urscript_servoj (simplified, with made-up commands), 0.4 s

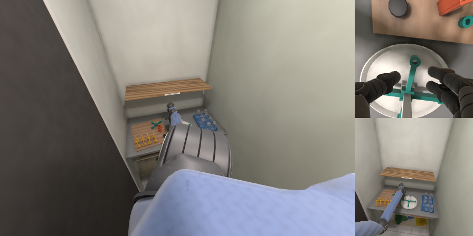R joints 7 28 68 76 -19 -98 -3, 331 -1038 887, -6 -14 -99, 65 -76 7, 49, tips 0 -37 176, 15 35 178, -15 35 178. Torso joints 931. Base. Head -77 38. Camera 73 -96 1759, 18 -76 -62, -97 -23 0
servoj([0.1297, 0.4879, 1.1920, 1.3272, -0.3235, -1.7191, -0.0466])
rq_move(173)
set_thumb([0.000, -0.037, 0.176])
set_index([0.015, 0.035, 0.178])
set_middle([-0.015, 0.035, 0.178])
set_torso([0.931])
set_base([0.000, 0.000, 0.0000])
set_head([-1.3434, 0.6630])

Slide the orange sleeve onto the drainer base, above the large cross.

servoj([0.0459, 0.3815, 1.1664, 1.4985, -0.5122, -1.4978, -0.2526])
rq_move(172)
set_thumb([0.000, -0.036, 0.176])
set_index([0.015, 0.036, 0.178])
set_base([0.000, 0.000, -0.0004])
set_head([-1.3423, 0.6627])
